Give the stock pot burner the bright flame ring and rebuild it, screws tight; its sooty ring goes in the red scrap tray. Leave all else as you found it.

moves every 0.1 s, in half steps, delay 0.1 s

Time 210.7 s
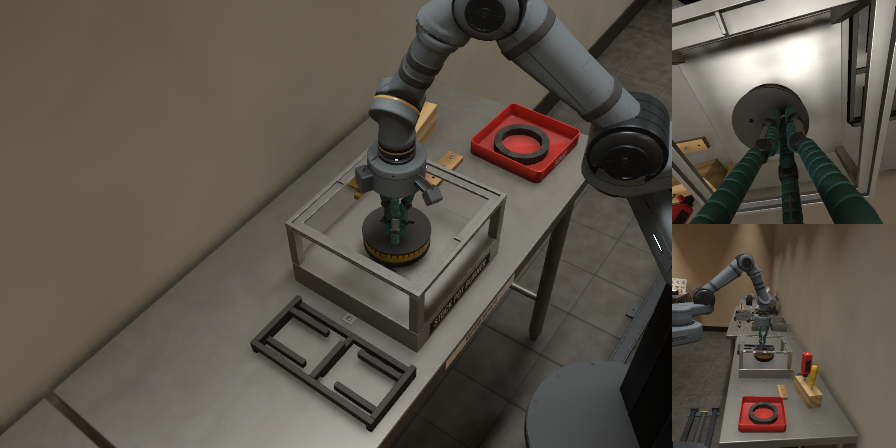C546 R514739469500600500486500401009e544615458

R500490500
hold
hold
hold
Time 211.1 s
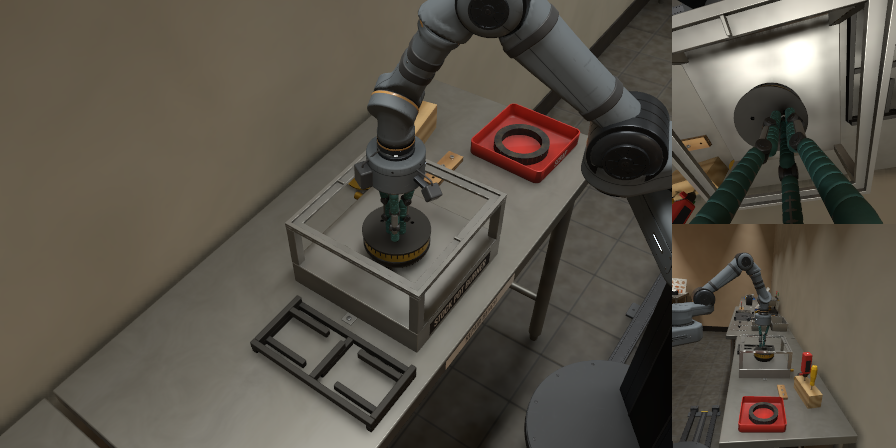C546 R513737469500600500486500401009e545614458

hold
R500504500
R500508498
R498510498
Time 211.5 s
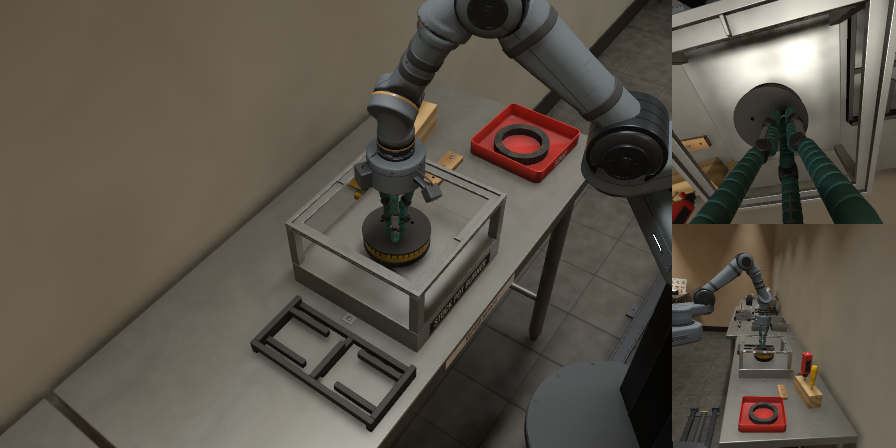C546 R513738469500600500486500401009e544614458

R498512498
R500512500
R500510500
R502506500
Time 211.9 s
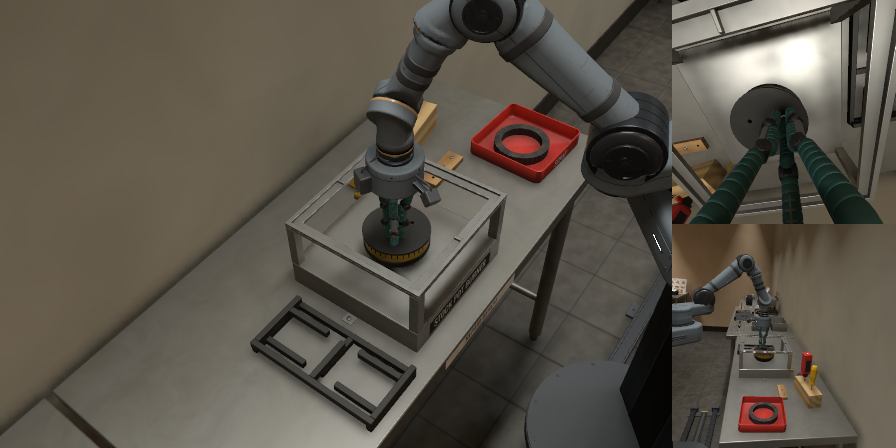C546 R513740469500600500486500401009e543616458

hold
hold
R500500502500500500510
R500500502500500502508
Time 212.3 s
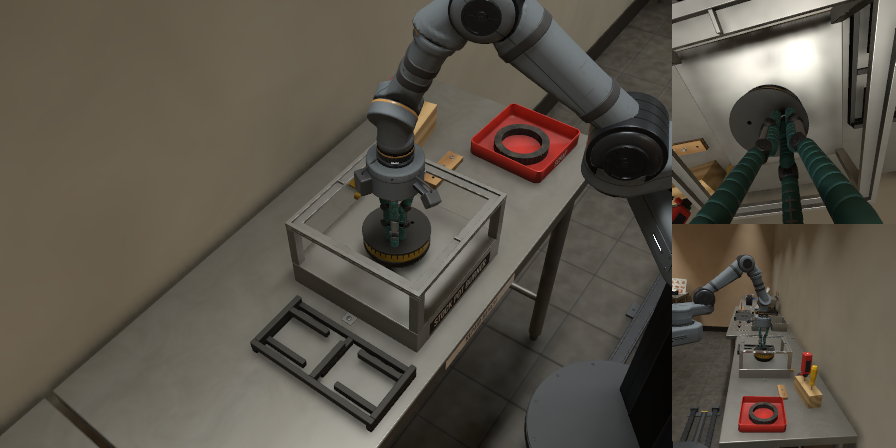C546 R513740469500600500486500401010e543616458

hold
R500500498500500500500
R500496498
R500474500
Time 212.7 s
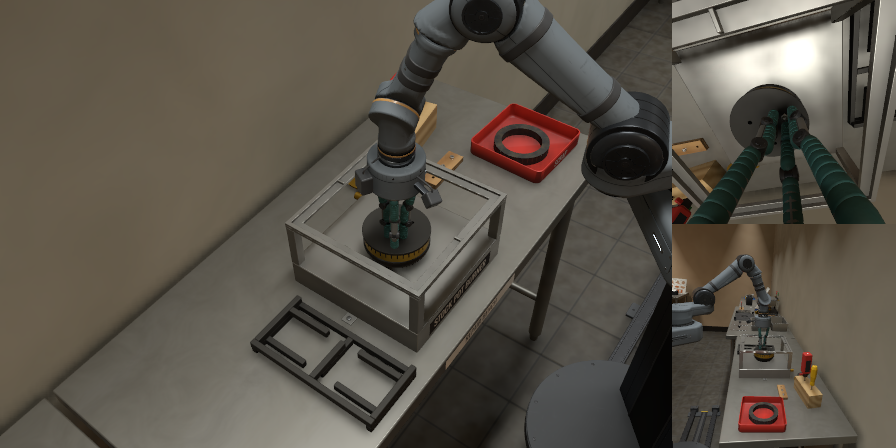C546 R513740469500600500486500401018e543616458

R504448507500500500504
R514420528
R527410552
R541428586
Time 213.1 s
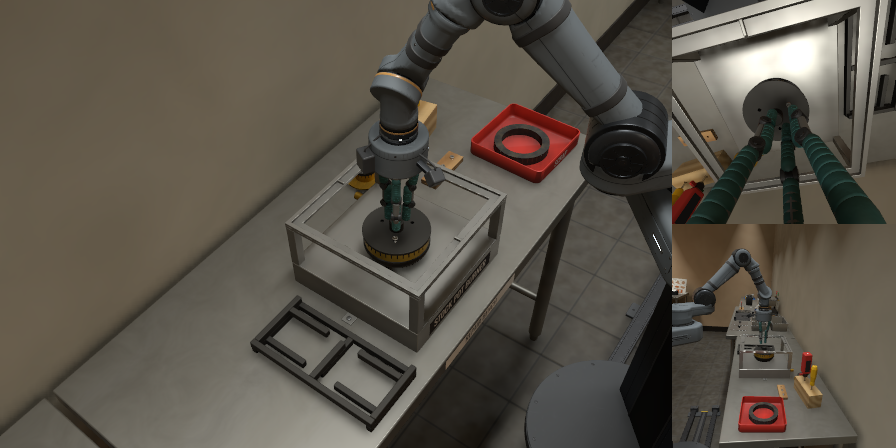C546 R515728472499600500486500401022e549610458

R553460612
R559490625
R560506627
R561514624
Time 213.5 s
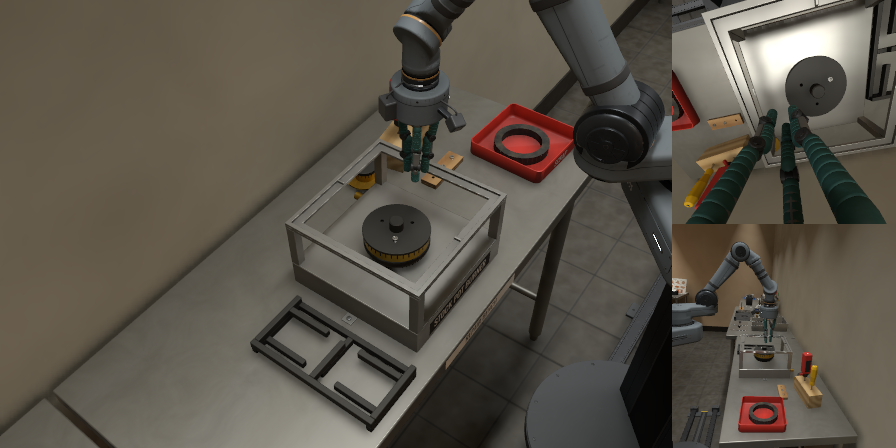C546 R526720496499600500486499401022e560604470

R559516625
R559518623
R557524621502502498500
R552542616
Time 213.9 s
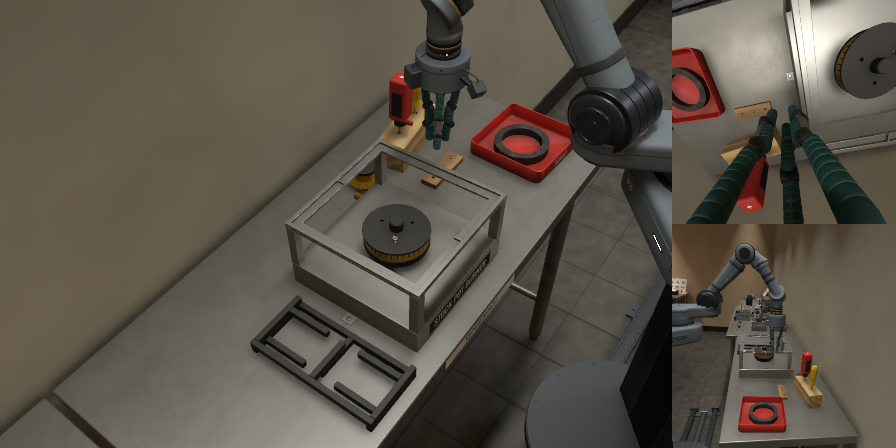C546 R539724522499600499485499401022e565606489

R542564608
R528592588
R513610567
R500614541
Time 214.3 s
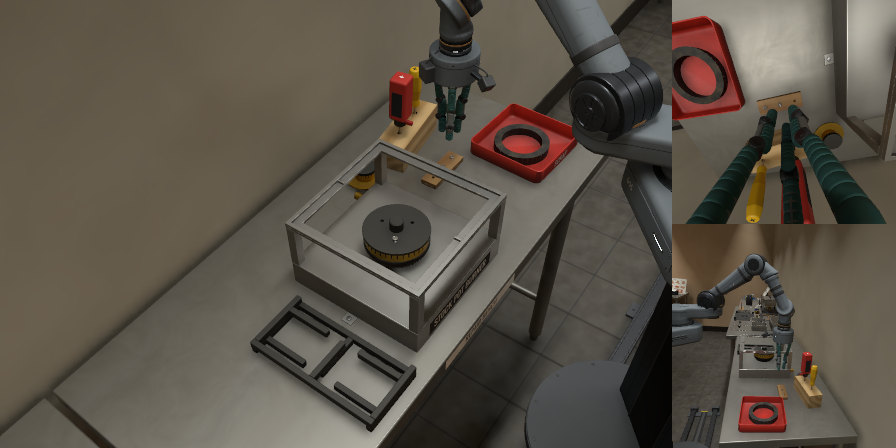C546 R547740543500600499485499401022e566617510

R490604520
R489576506
R490548502
R494524501
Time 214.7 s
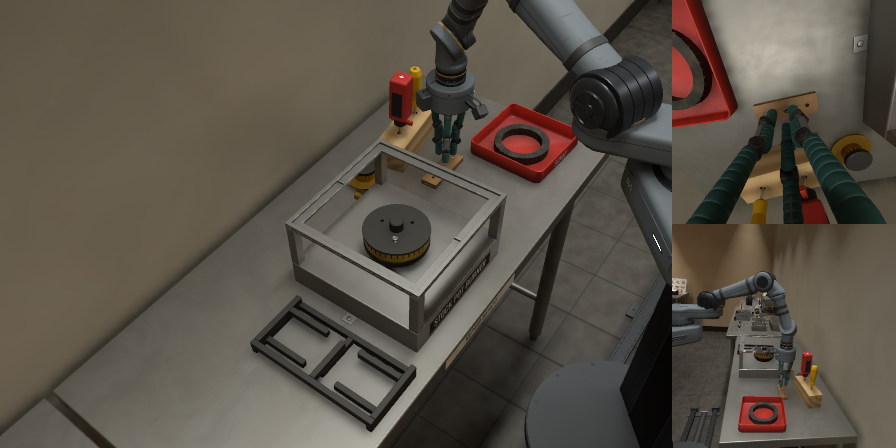C546 R546759548501600499485499401022e562634521

R496512499
hold
hold
R500500500
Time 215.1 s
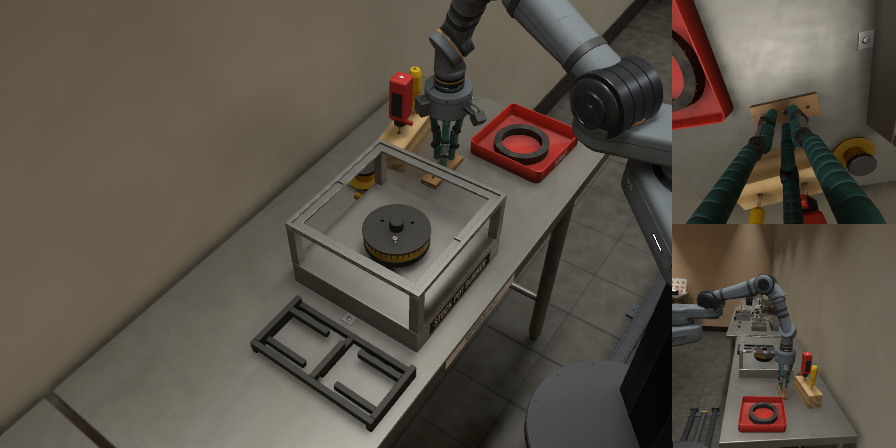C546 R545762548500600500485500401022e561637522

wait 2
R498510500
R496522499500500500495
R496526499
R498522498
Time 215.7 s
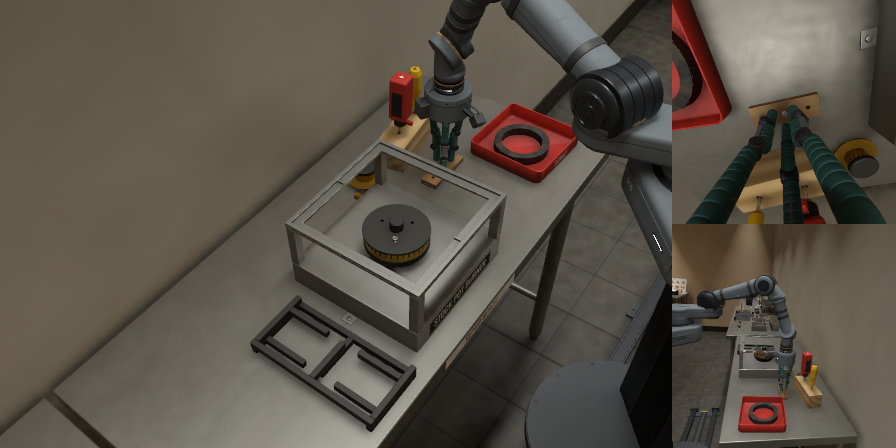C546 R545764548500600500485500401022e560639523

R500512500
hold
hold
R500500500500500502483
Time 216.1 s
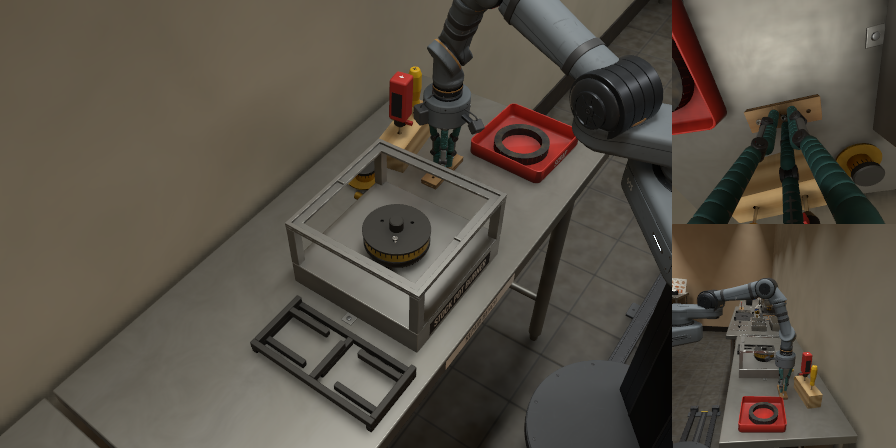C546 R545767548500600500485500401017e560641523

hold
R500500500500500500500
hold
R500500500
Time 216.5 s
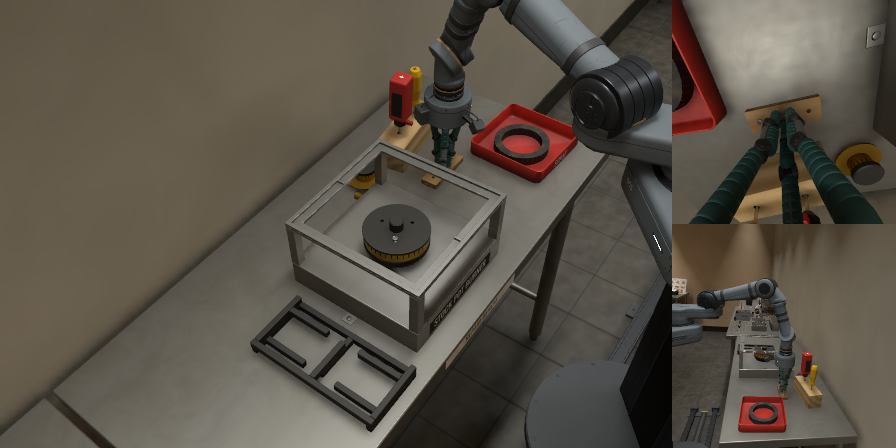C546 R545767548499600500485500401010e560641523

hold
R500498500
R500492500
R500486500
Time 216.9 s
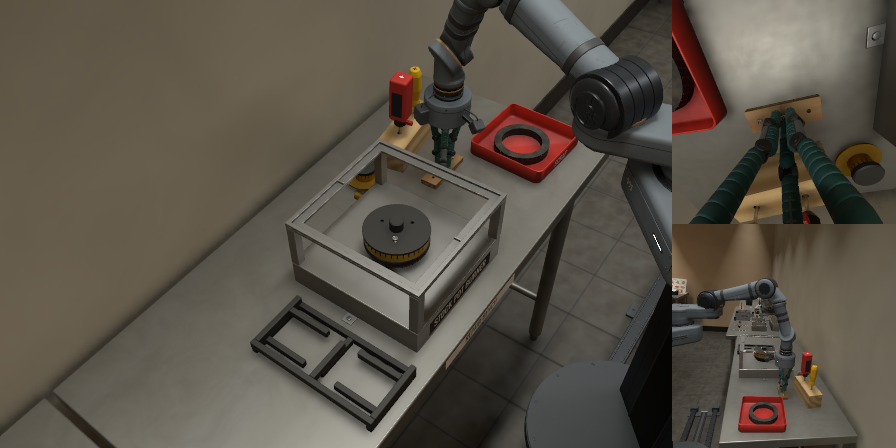C546 R545767548500600500485500401010e560641523

R500480500
R502478498
R500486500
R500496500
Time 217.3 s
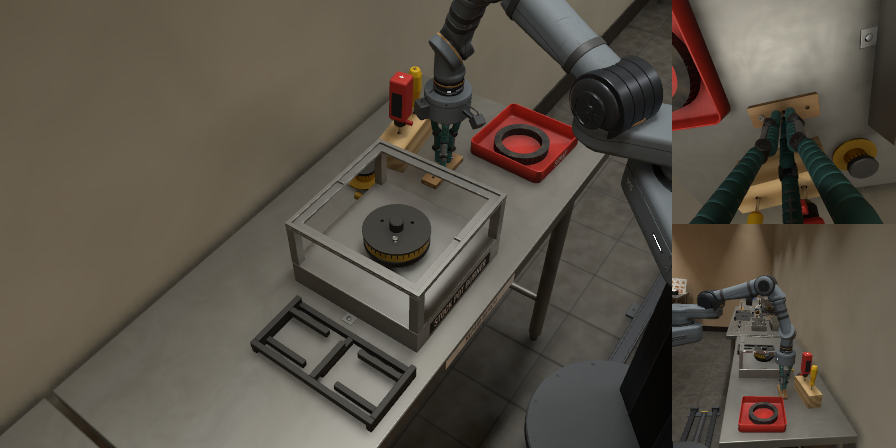C546 R545763548499600500485500401010e561638522

hold
hold
R502476498
R505448495
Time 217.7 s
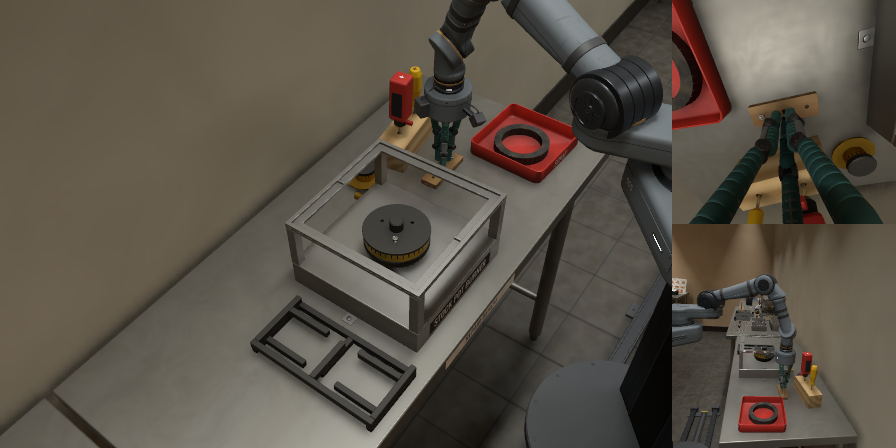C546 R545762548500600500485500401010e561637522

R508416490
R509394482
R500384467
R488386449
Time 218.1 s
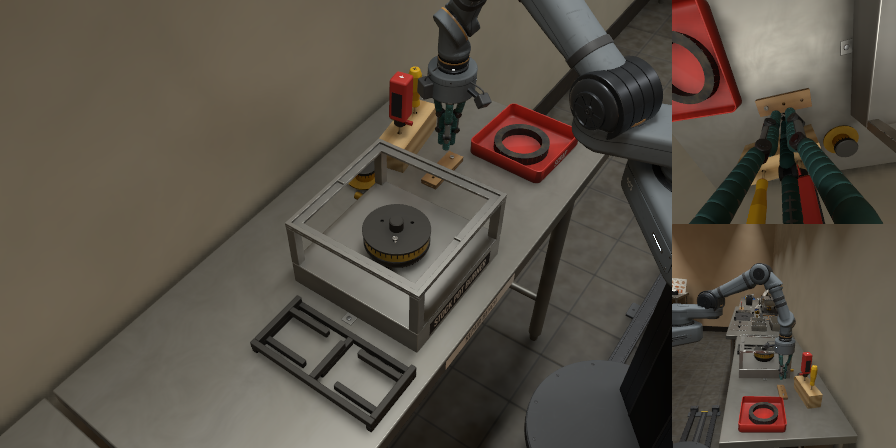C546 R546746546499600501485500401010e565624516

R469402429
R452424412
R439450398
R432470393
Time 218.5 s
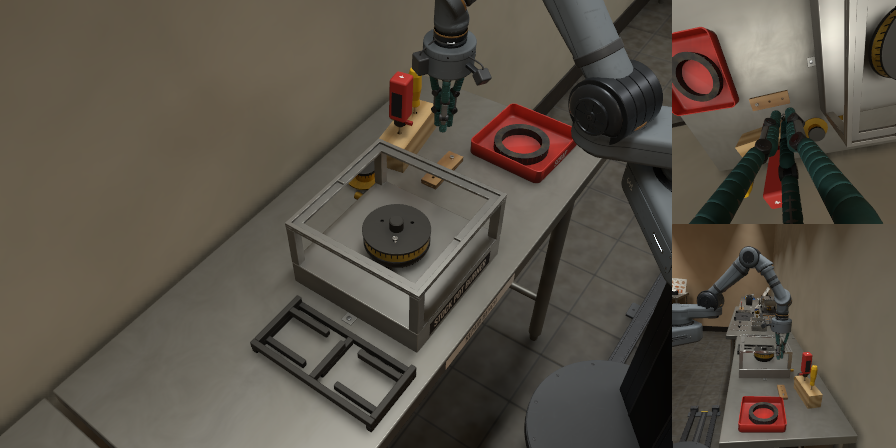C546 R540725532499600501485500401010e566609498

R428480392
R428484392
R428490392
R428498392
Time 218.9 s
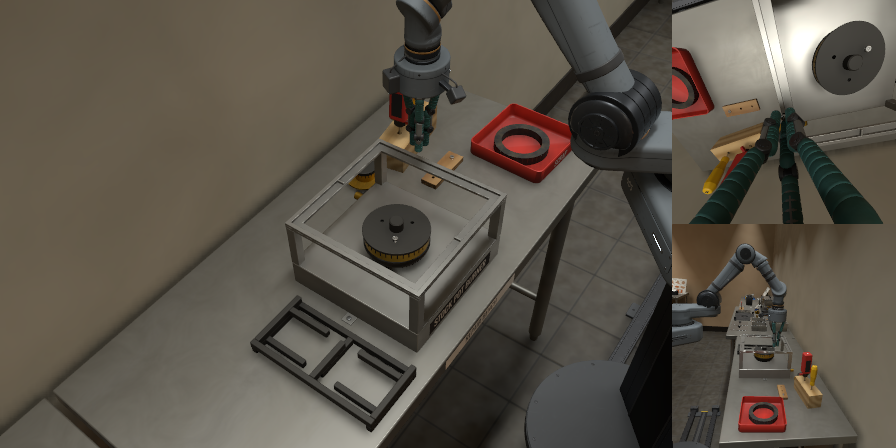C546 R526720509500600501485501401010e560606481

R431518398
R437538409498498502500
R455560436
R475570464
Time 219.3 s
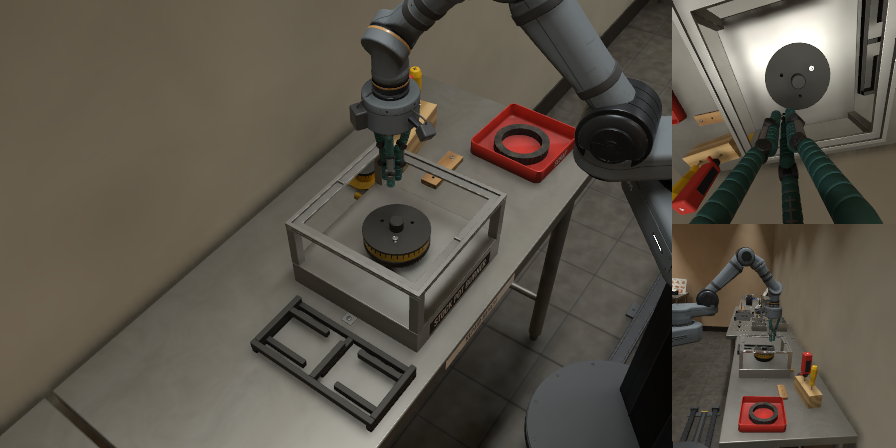C546 R511723487501600500485501401010e550609468

R489558486
R498538498
R500520502
R502510502
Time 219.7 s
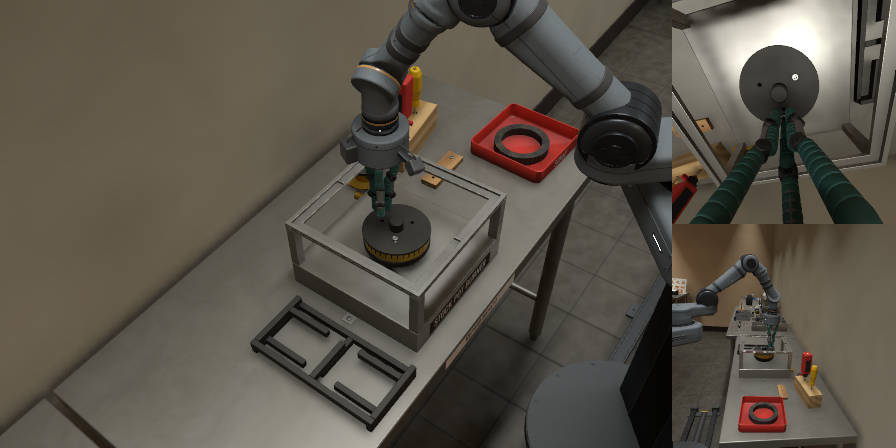C546 R507735482500600500486500401010e543616467

hold
R500502500
hold
hold
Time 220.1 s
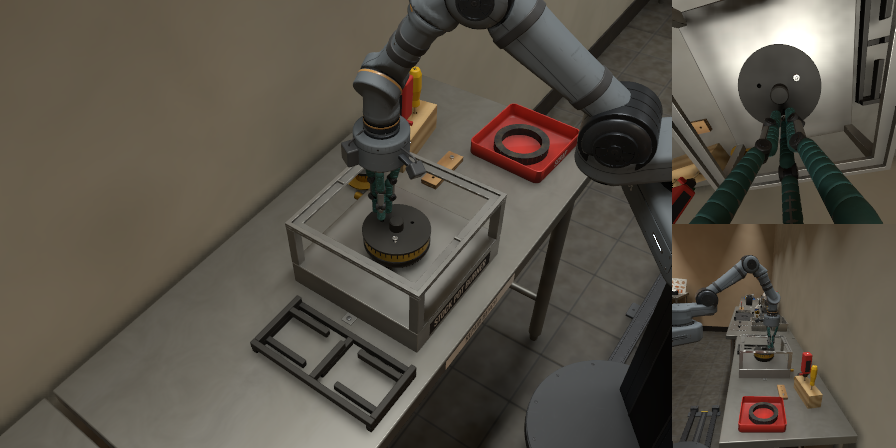C546 R508736483499600500486500401010e543617468

hold
R500508498
R500514498
R500516498
R500512500
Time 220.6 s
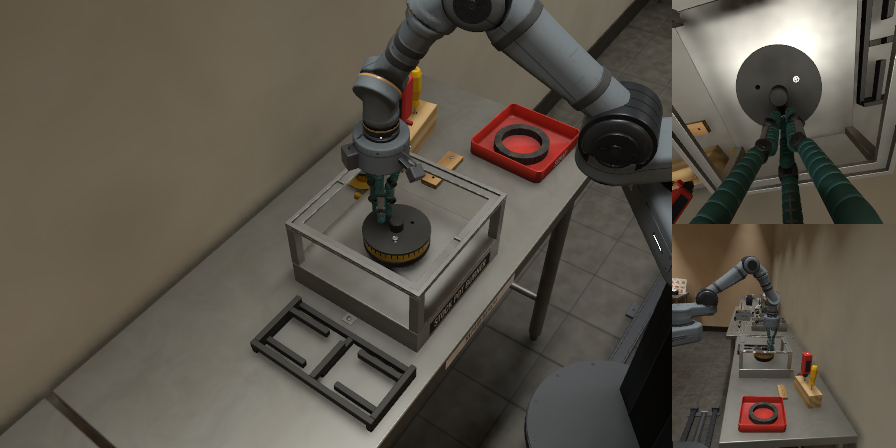C546 R507738482500600500486500401010e542618468

R502512500500500498500e495512495
R500510500
hold
hold
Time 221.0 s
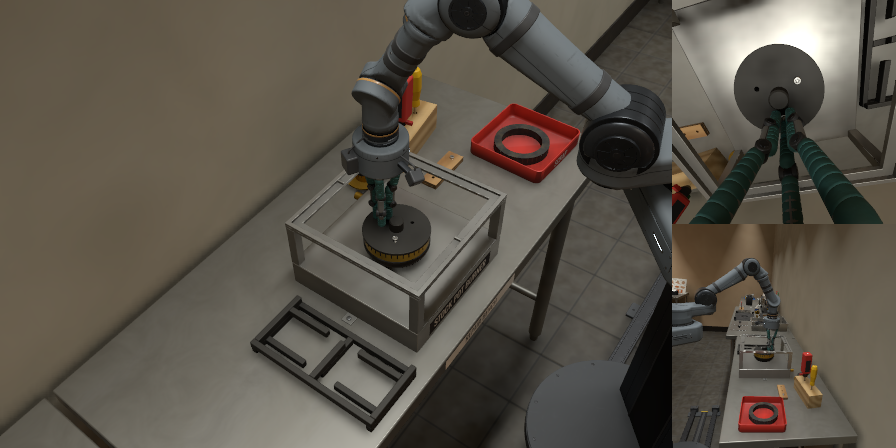C546 R508740482500600500486500401010e541620468

R498502498500500502510
R498502498500500502508
R500502500500500500500
hold
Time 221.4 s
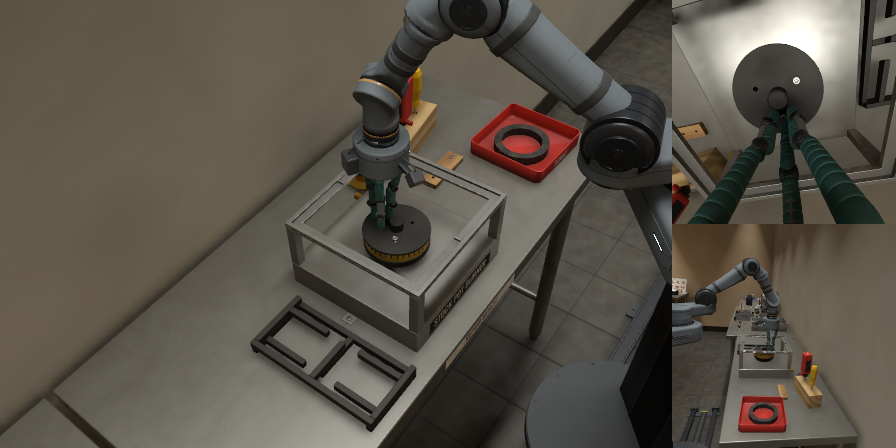C546 R507741482500600500486500401018e541620467

R500496502
R500474500
R503446504500500500504
R517420525
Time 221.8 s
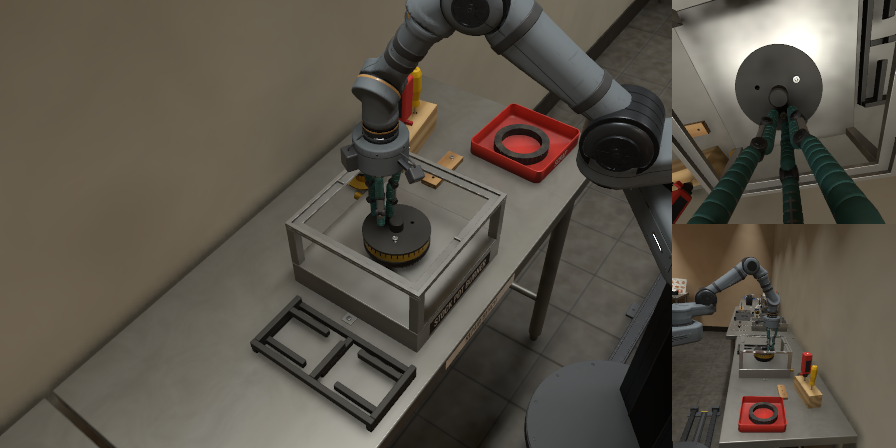C546 R507737482500600500486500401018e542619467

R536408550
R555428581
R569460602
R578490613
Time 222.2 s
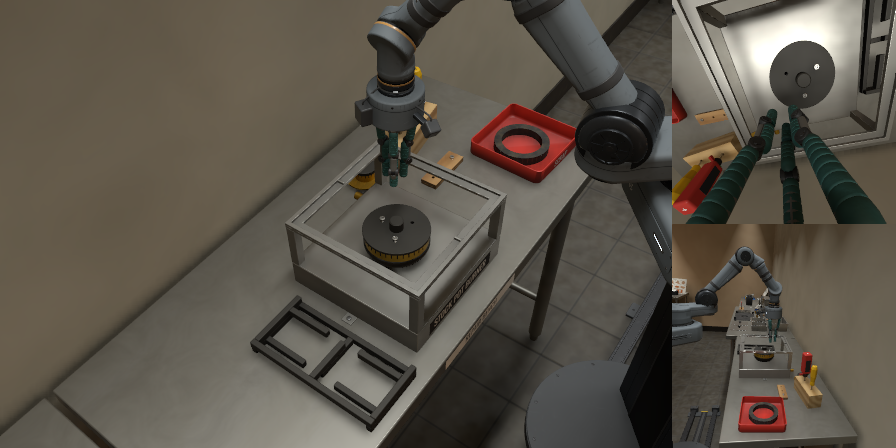C546 R516721495499600500486500401022e553608470

R578506615
R578512615
R578514613502502498500
R578518613
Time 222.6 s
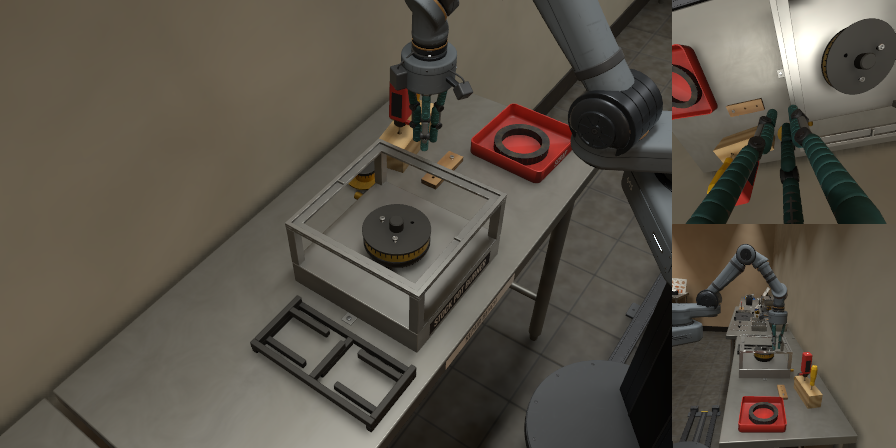C546 R533722519500600499486499401022e562607486

R576524613
R569542611
R559564600
R541590584
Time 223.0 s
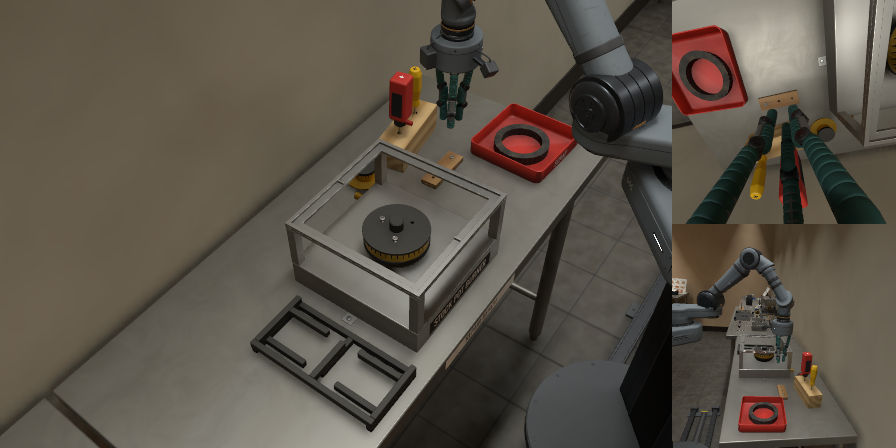C546 R548729543500600499485499401022e569611505

R523610563
R506616540
R494606522
R489576508
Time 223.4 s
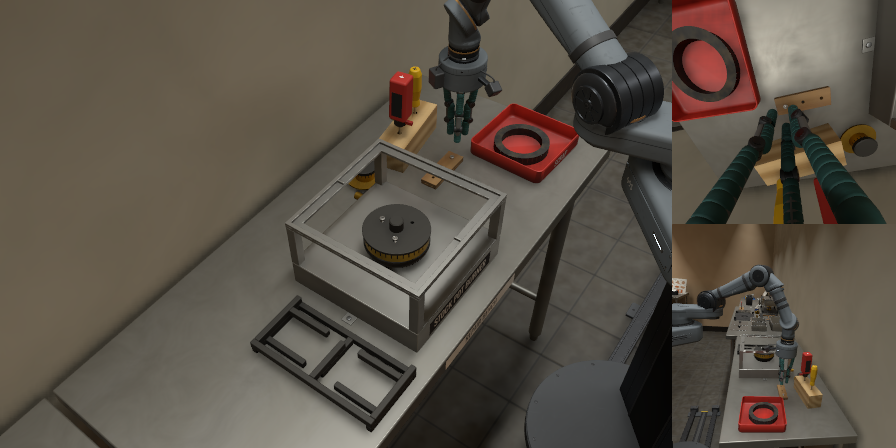C546 R553752555501600499485499401022e569628523

R490546502
R494524501
R496512501
R498506500
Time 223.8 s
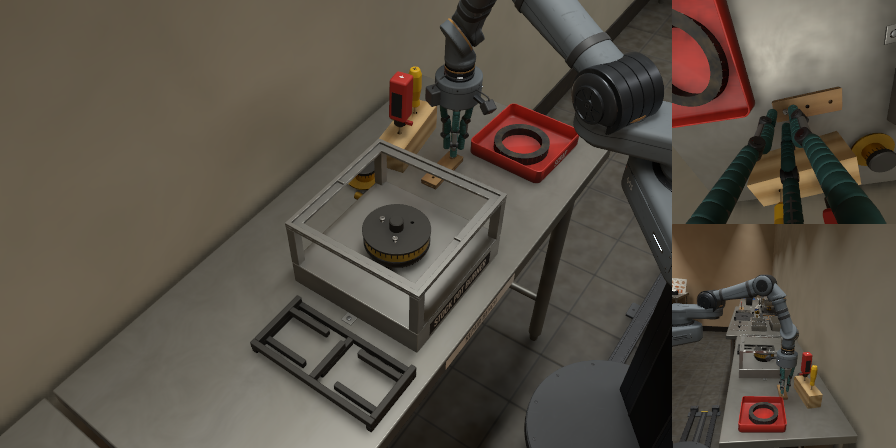C546 R552761556500600500485500401022e566638527

R498502498
hold
hold
hold
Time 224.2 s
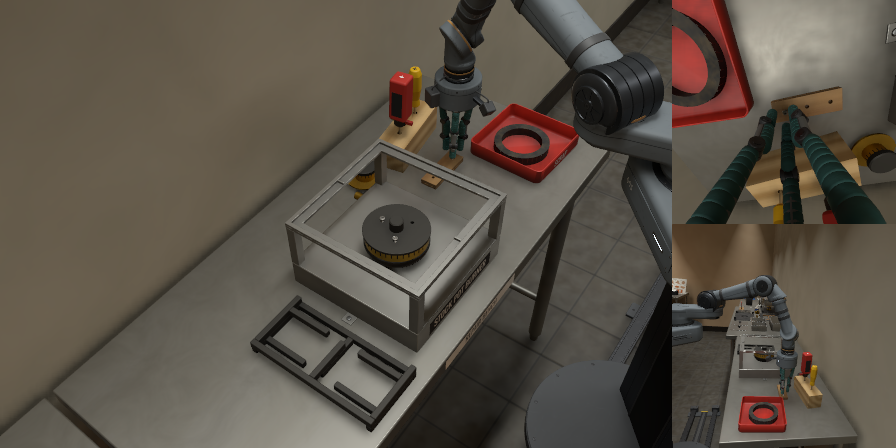C546 R551762555500600500485500401022e566638527

R498510500
R498520498500500500495
R498524498
R498520498
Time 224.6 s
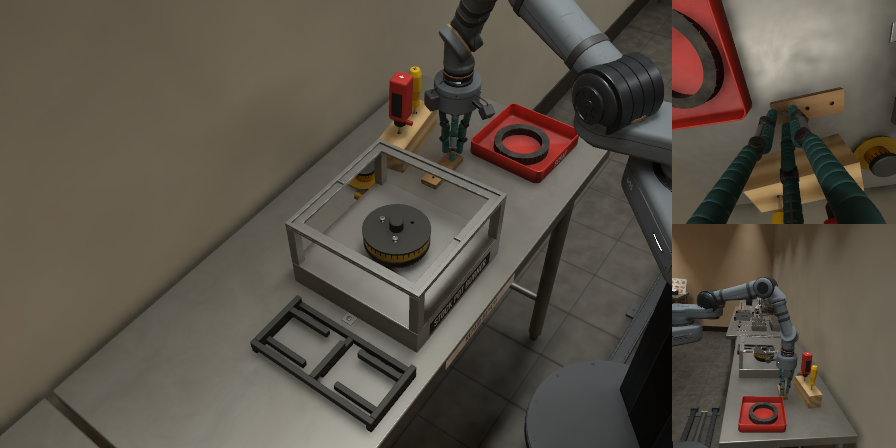C546 R551764555500600500485500401019e565640527

R500512500
R500504500
hold
R500500500500500500483
hold
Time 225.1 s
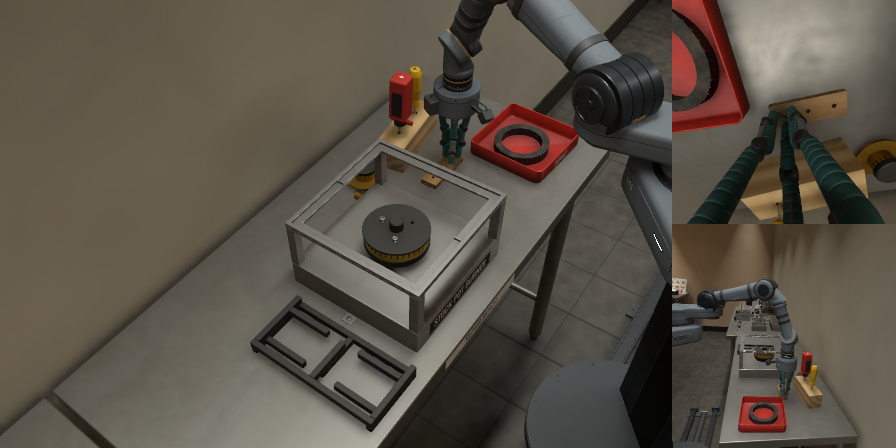C546 R551767555500600500485500401017e565642528

hold
hold
hold
hold
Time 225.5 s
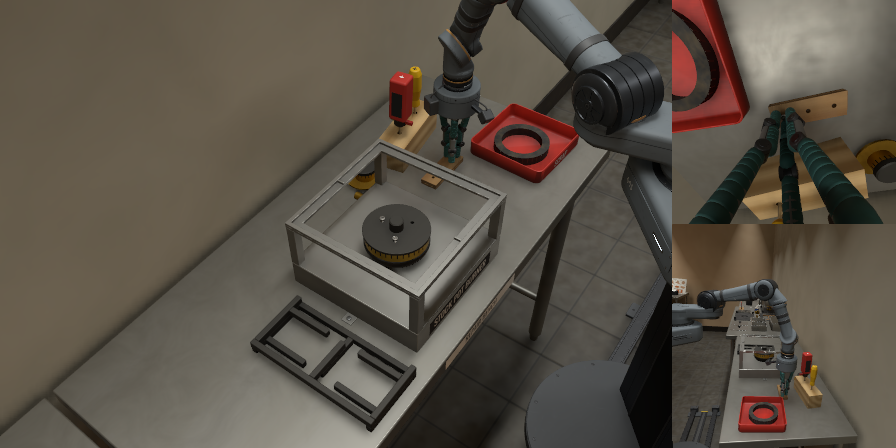C546 R551767555500600500485500401010e565642528

hold
R500494500
R500486500
R500478500
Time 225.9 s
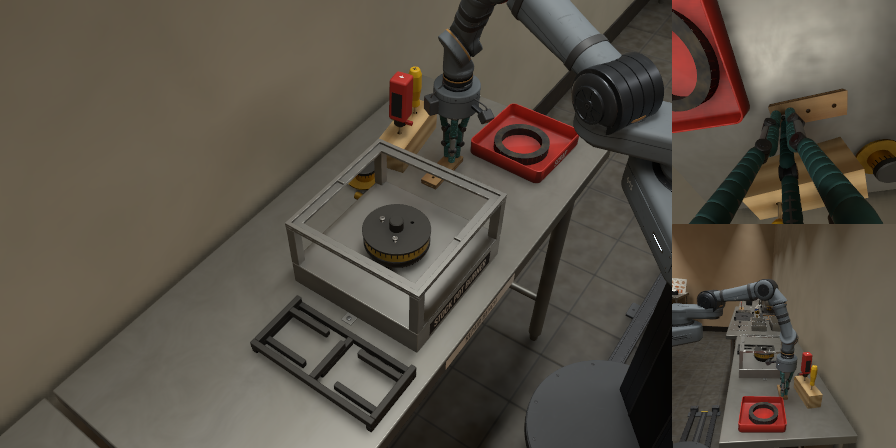C546 R551766555500600500485500401010e565642528

R500478498
R500486498
hold
hold
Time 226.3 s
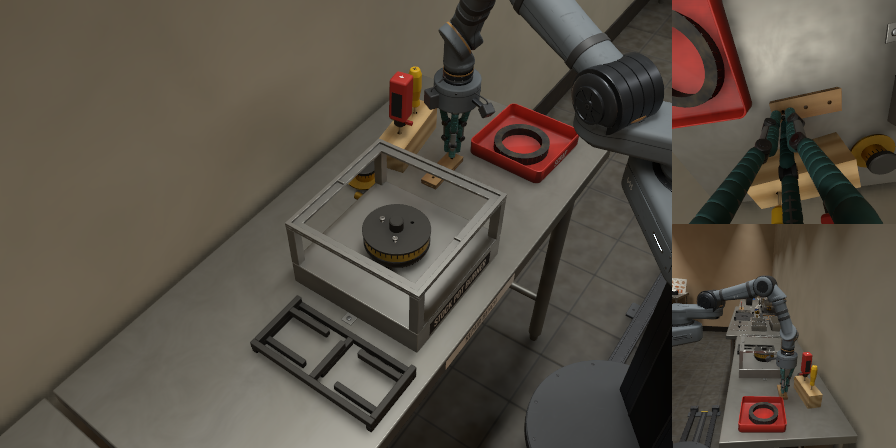C546 R551762555500600500485500401010e565638527

R500500502
hold
hold
R502476498
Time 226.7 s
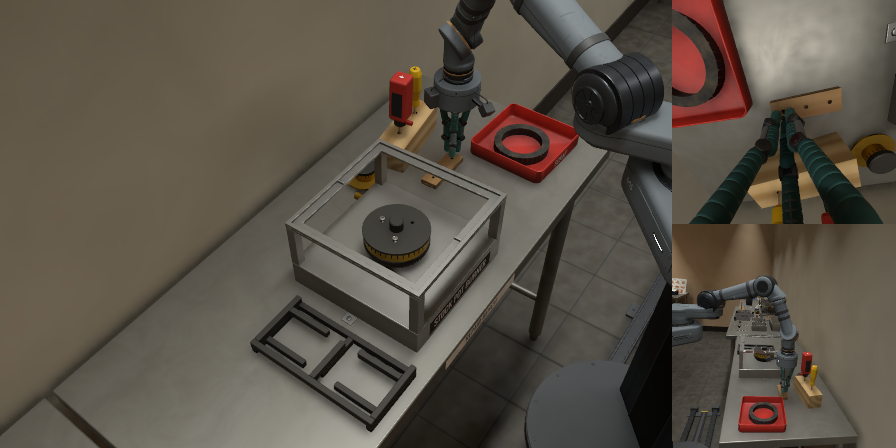C546 R551762555500600500485500401010e565638527

R503448495
R505414483
R504392469
R496388448
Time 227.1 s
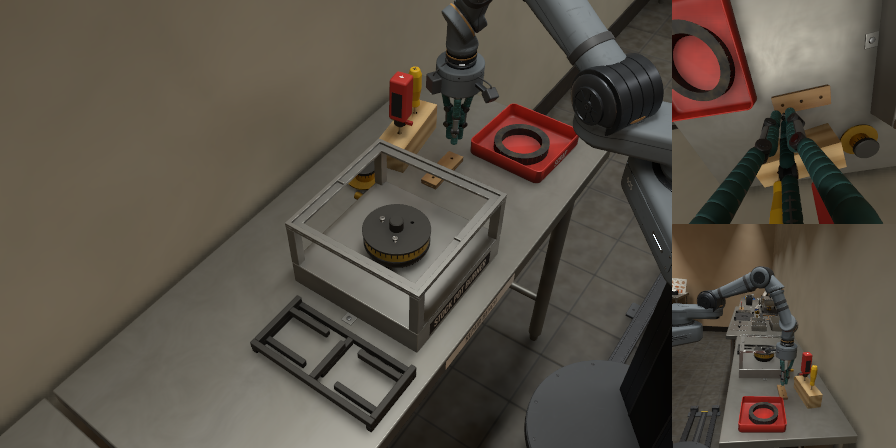C546 R551749553500600501485501401010e567629523

R484396428
R471416408
R461434394
R453454385
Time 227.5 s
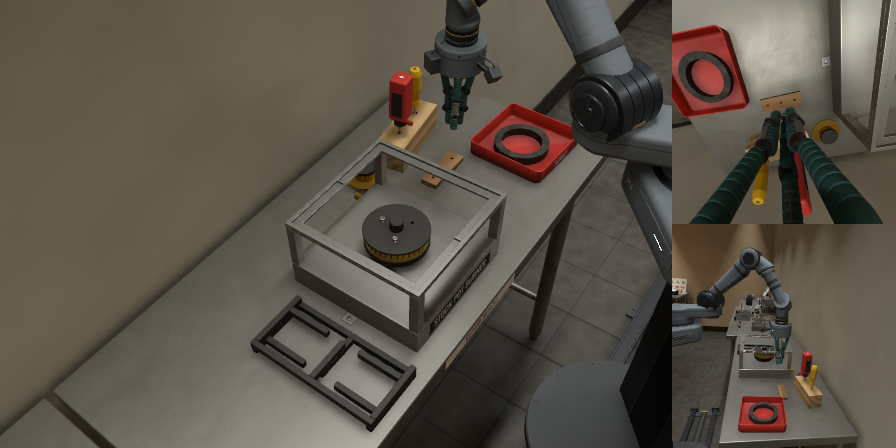C546 R547728537500600501485501401010e569612506

R448466382
R446472380498498500500
R445474378
R447478378
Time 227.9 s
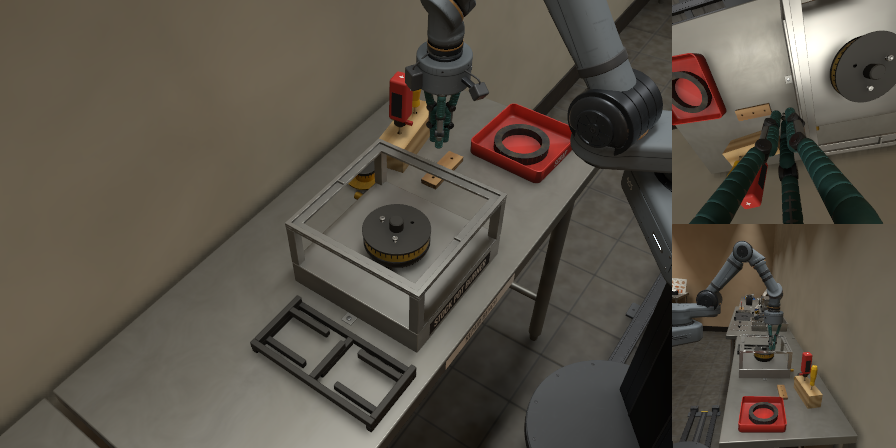C546 R536721512500600501486501401010e566604485

R448488382
R450512390
R456540403
R468566433
